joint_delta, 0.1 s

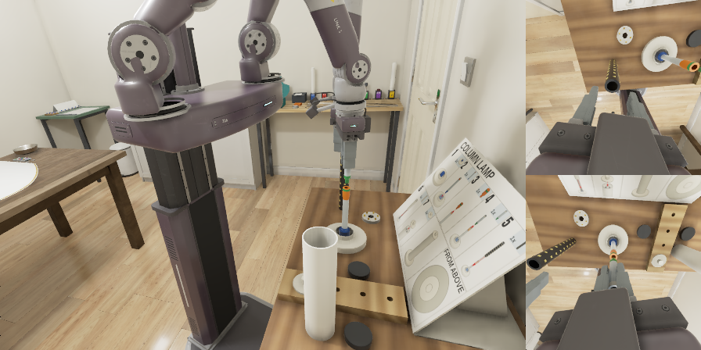R joints -47 46 15 93 -1 25 18, 349 120 249, 1 0 -100, 50 -87 0, 15. L joints 21 17 49 115 -2 0 -19, 280 275 233, -1 0 -100, 0 -100 0, 54. Torso joints 920. Base. Camera 559 -533 547, -53 73 -43, 83 56 -9

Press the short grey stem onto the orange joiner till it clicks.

R501504503500500493500485 L499497504497501502500500 B500500500
